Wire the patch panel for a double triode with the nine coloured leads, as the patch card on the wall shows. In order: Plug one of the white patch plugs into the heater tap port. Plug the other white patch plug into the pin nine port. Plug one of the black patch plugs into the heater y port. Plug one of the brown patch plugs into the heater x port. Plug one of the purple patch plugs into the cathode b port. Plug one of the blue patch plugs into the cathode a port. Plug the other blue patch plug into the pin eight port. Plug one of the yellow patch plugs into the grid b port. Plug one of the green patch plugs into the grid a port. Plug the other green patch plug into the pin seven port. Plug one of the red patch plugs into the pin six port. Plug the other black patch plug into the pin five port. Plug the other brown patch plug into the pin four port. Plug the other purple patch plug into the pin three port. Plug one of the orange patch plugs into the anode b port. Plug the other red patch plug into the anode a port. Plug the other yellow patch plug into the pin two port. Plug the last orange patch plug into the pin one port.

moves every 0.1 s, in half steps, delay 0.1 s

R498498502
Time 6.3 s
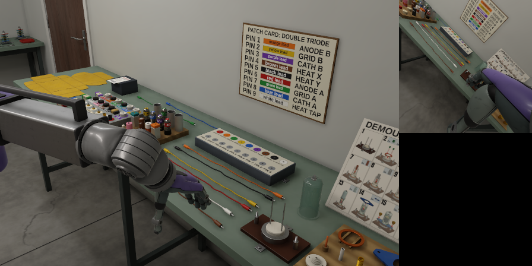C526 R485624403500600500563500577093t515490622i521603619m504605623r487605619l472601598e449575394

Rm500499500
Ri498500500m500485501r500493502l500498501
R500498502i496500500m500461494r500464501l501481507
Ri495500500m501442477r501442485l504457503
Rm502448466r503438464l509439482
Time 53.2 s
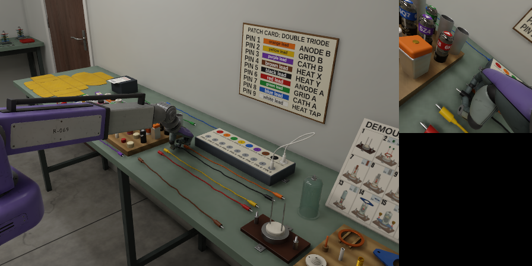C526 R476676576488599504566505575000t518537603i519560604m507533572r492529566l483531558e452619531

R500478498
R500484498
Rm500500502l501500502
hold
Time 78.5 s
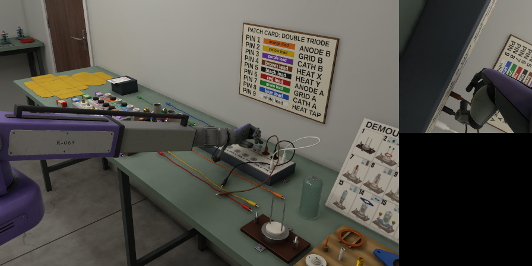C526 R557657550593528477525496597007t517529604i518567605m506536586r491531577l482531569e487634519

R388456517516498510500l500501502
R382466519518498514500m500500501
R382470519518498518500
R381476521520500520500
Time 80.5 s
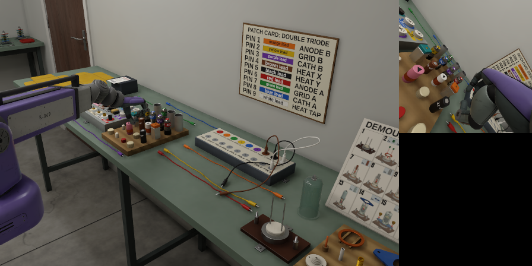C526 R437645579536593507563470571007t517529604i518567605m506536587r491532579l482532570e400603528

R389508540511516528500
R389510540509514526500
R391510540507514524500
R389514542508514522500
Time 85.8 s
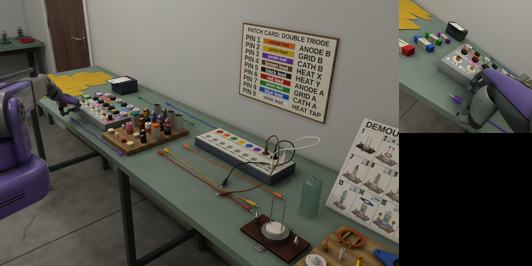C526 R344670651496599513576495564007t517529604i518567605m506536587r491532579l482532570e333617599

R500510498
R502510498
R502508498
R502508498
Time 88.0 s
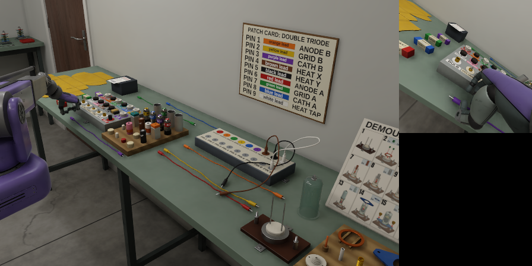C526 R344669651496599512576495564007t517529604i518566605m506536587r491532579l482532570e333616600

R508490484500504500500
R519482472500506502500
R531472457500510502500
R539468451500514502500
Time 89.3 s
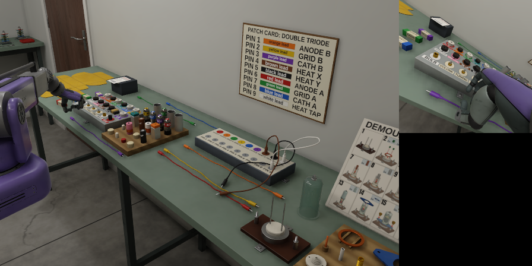C526 R353661639497599512583496556007t517529604i518566605m506536587r491532579l482532570e339609590

R461518549
R455526555
R467536543
R484536522500500500500
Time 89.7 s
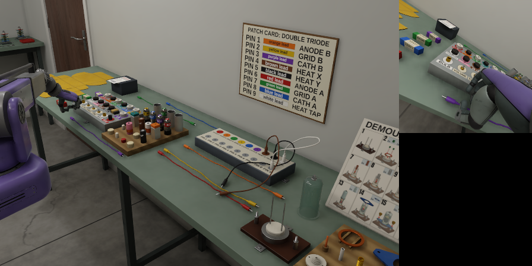C526 R345666649497599512583496556007t517529604i518566605m506536587r491532579l482532570e333612598

R494524506
hold
hold
hold
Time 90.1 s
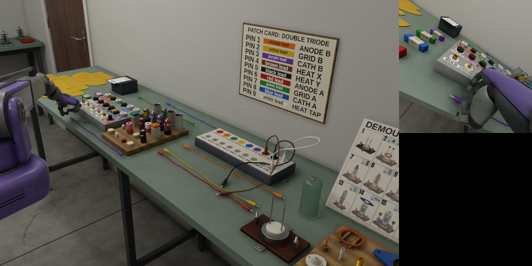C526 R344670651497599512583496556007t517529604i518566605m506536587r491532579l482532570e330617602

R502500498
R502504498
R500508498
R500510498
R500510498
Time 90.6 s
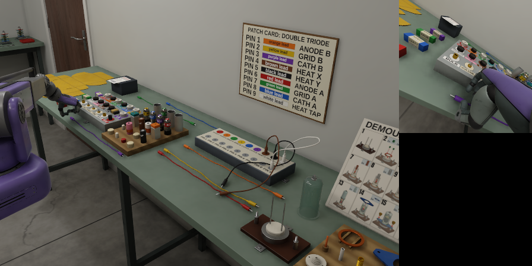C526 R344671651497599512583496556007t517529604i518566605m506536587r491532579l482532570e330618602

R502508498
R500508498
R500510498
R500510500
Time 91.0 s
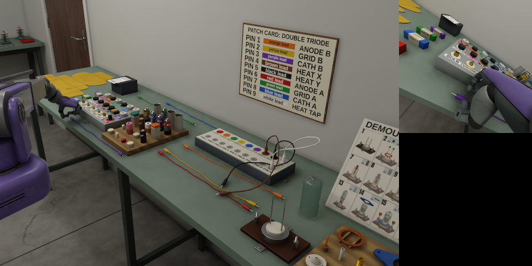C526 R344674651497599512583496556007t517529604i518566605m506536587r491532579l482532570e330620602

R500510500
R500512498
R502498500500500500500
hold
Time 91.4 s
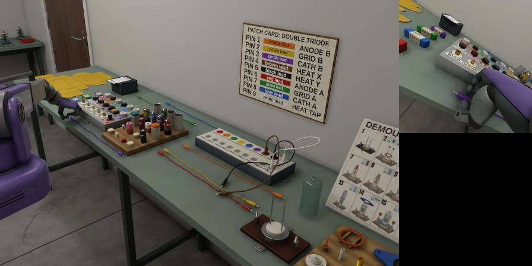C526 R344675651498599513583495555007t517529604i518566605m506536587r491532579l482532570e330622602

R504492500498500502500
Ri500501500
hold
hold
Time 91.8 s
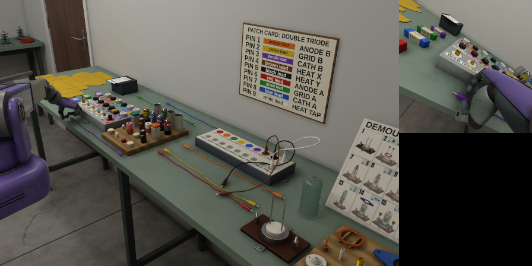C526 R344675651497599513583495555007t517529604i518566605m506536587r491532579l482532570e330621602

R502474498i500502500
R502454498
R502460498i500501500
Ri500499500
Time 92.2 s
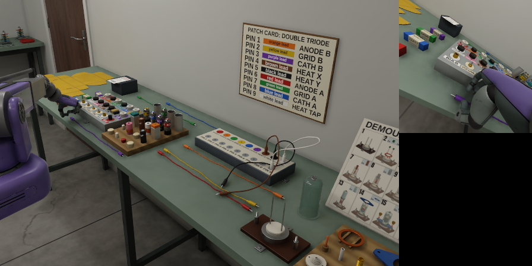C526 R344670651497599512583496555008t517529604i518567605m506536587r491532579l482532570e330617602

hold
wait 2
R500498498500498500500t500502500i500499500
R500502498500492500500t500504499i500496498m500500499r500499498l501500500
R500506500502486500500t500501500i500499500m500501500r500499499
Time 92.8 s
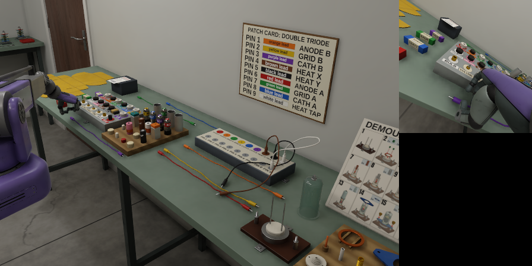C526 R344669651497599512583496556007t517529604i518566605m506536587r491532579l482532570e330616602

R500510498502482500500
R500510498502480500500l500501501
R502510498500482500500
R502510498500482500500
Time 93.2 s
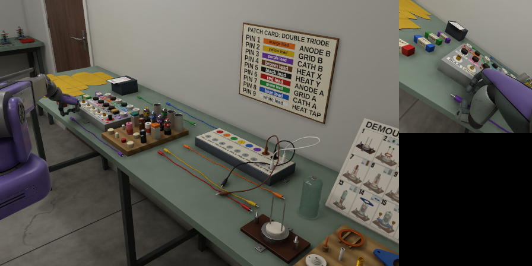C526 R344671651496599512576495565005t517531604i518565605m506537587r491531579l482532570e333618599

R502510498500480502500m500499500
R500508498502480502500
R500508498502480500500
R500510498500486500500
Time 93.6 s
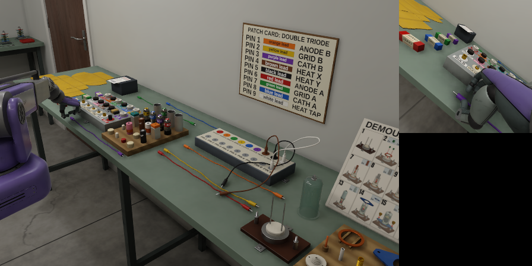C526 R344673651494599512567496574005t517530604i518565605m506536587r491531579l482532570e336620597

R500512498
R500512498500498500500
R500512498
R500510498
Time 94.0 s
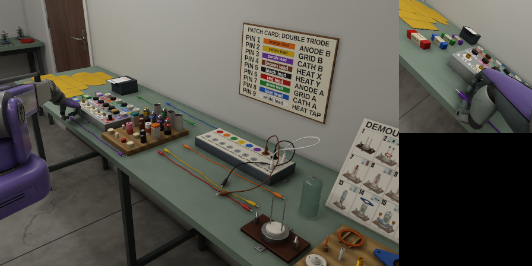C526 R343676651493599511561495579005t517530604i518565605m506536587r491531579l482532570e337622597

R498504496
R496500494
R492498492498500504500
R494498492496500504500
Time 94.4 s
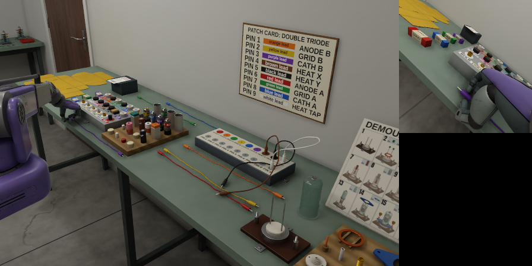C526 R343677650493599511561495579005t517530604i518565605m506536587r491531579l482532570e337623596

R498500496496500504500
R502500500496500504500
R504502500
R504504500498500502500
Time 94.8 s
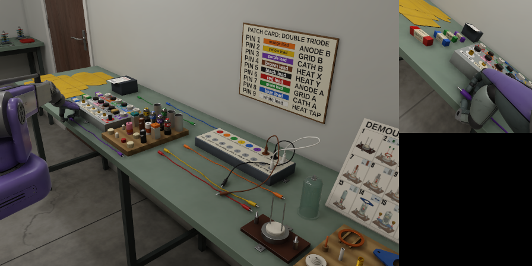C526 R342678650491599509561499579005t517530604i518565605m506536587r491531579l482532570e338622597

R502506500
hold
hold
R502500498
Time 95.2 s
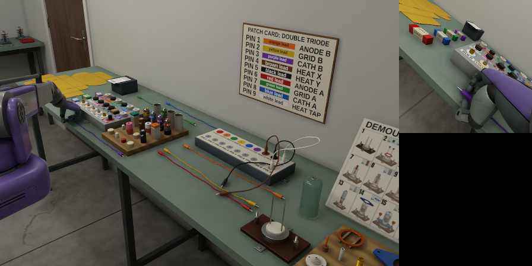C526 R342679650490599508561500579005t517530604i518565605m506536587r491531579l482532570e338623597

R502504498t500501500i500499500
R502508498t500504499i500496499m500499497r500499497l501500498
R500508498t501506498i501494498m500498496r501499496l502499496
Rm500498496r501499496
Rt500504499i500496499m500498496r500499496l502499496
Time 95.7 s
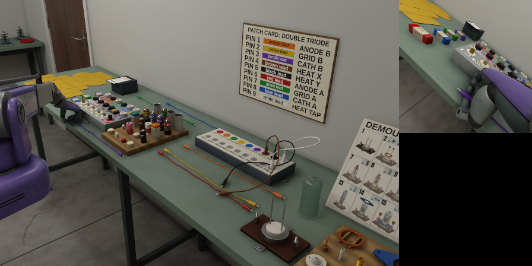C526 R343679650490599508561500579000t518534602i519560603m506535584r491531576l482532568e338624598

Rt500504500i500497499m500498496r500499496l501499496
R502502498m500499496r500499496l501499496
R502500498t500504500i500497499m500499496r500499496l501499496
R502496498t500504500i501496499m500499496r500499496l501500496
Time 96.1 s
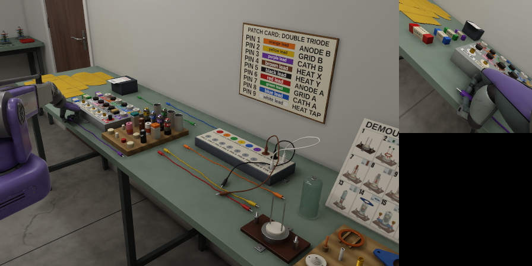C526 R342679650490599508561500579000t518537602i519559602m507533579r492529572l483530563e338624598

R502492498i501495499m500499496r500499496
R502484500m500499496r500499496l500500498
R502476500m500500496r500499496l500500498
R500470498t500502499i500497499r500500497l500501499
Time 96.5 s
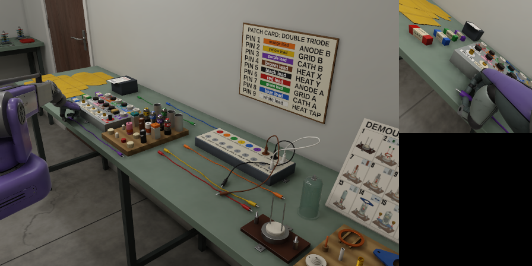C526 R343677650490599508561500579000t518537603i519559604m507532574r492528568l484530559e338623597

R500470496i500498499m500501500r500501499l500501502
R500474498m500501503l500501504
R502480500m500501504r500501501l500500504
R502488498r500501501l500500504
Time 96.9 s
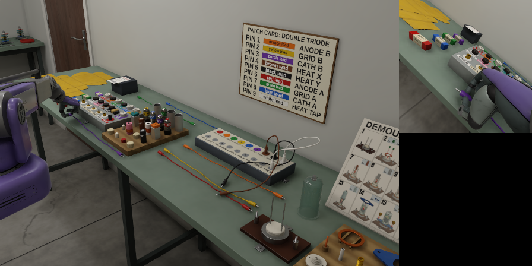C526 R343672650490599508561500579000t517537603i519559604m507532574r492529568l483531560e338618597

R500494498
hold
hold
hold
R512466484502502500500
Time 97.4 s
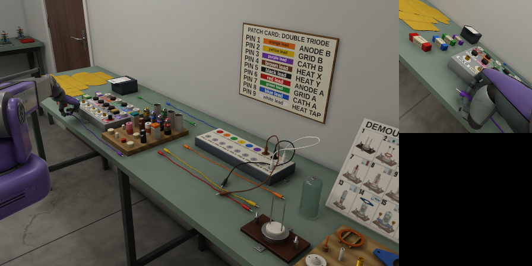C526 R343672650490599508561500579000t517537603i519559604m507533576r492530569l483531562e338617597

R527432467506504502500
R543402443510504502500
R554388429514506502500i501496498
R560380419514508502500t501503498r499500498l501500500
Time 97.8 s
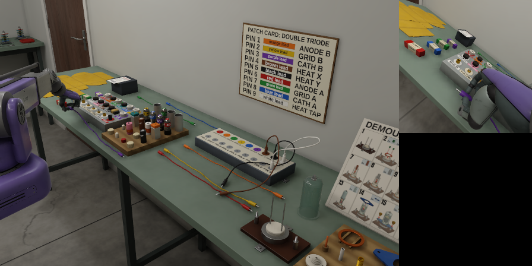C526 R347660645489599512563498578000t517537603i519559604m507533576r492530569l483531562e342608590

R562380419516508502500t501504498i501495497m500500498r499500497l501500499
R562382419516508500500m500500497r500499496l501500498
R562382419518508500500t501505498i501495497m500499496l501500497
R564380421520510500500m500500496r500500496
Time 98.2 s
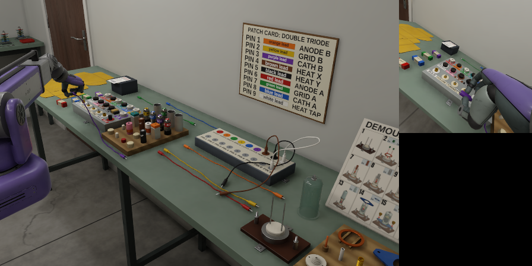C526 R359636629488597523567491574000t518537603i519559604m507533575r492529568l483531561e352590569

R564378425522510500500t501506497i501494497r500500496l501500498
R565374447522510500500m500500498
R567366469524510501500
R568364486524512501500
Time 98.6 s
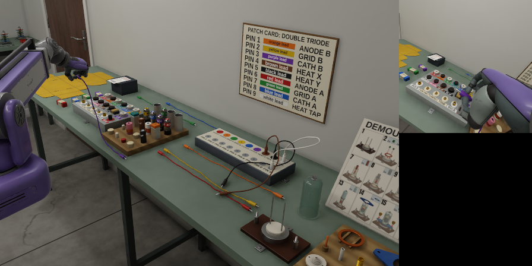C526 R372612615490592537572481567000t518537603i519558604m507533571r492529565l483531557e361575550

R572364490524514501500
R582372488522514498500
R596382482522516496500
R615402475516516490500
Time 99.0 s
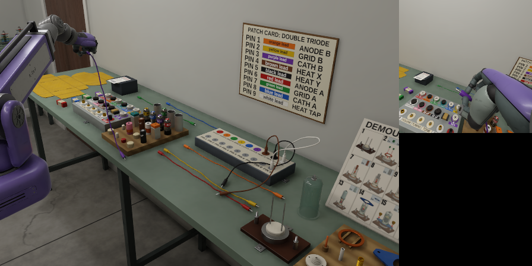C526 R387585613493585552577472557000t518537603i519558604m507532571r492529564l483531557e370558545

R627426469510514484500
R639458465504514478500
R643486463497512474500
R643514461489512472500
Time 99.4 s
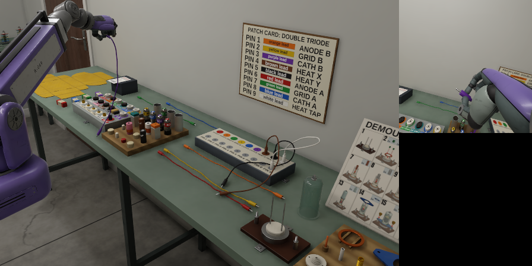C526 R412569608506581558579460547000t518537603i519558604m507532571r492529564l483531557e384550540

R643534459483510468500
R635548457479508468500
R633556453475508465500
R631560447471506463500
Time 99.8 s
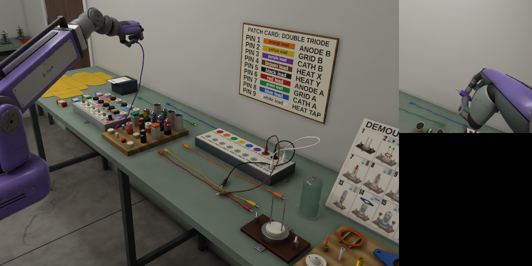C526 R440575600526583549572450547000t518537603i519558604m507532571r492529564l483531557e401556537

R627562443467504463500
R623564437465504461500
R620566433461504461500
R614568429459502461500
